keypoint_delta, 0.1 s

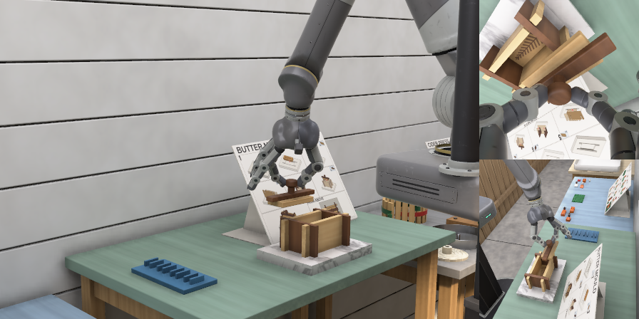R 131 324 1575, -3 94 34, -100 -5 4, 23, tips 0 -24 175, 30 99 175, 0 22 177, -30 94 176. Base. Camera 533, 0 17 99, 100 0 0

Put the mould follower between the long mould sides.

R535508511506493511535499510t500528487i500500500m500458477r500500500 B500500500
